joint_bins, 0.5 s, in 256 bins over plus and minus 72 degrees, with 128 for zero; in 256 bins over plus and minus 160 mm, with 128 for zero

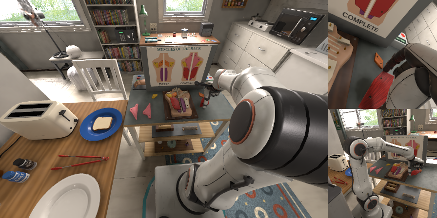R joints 24 -4 122 -4 29 -12, 553 -192 852, 0 0 -100, 93 -38 0, 74, tips 22 2 177, 21 131 178, 9 63 92, -14 60 81, -31 59 74. Torso joints 328. Base. Camera 19 149 1392, 66 -6 -75, -9 -100 0

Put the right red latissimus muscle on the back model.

112 126 127 68 146 213 110 128 128 128 128 128 128 128 128 128 128 128 128 128 128 128 128 128 128 128
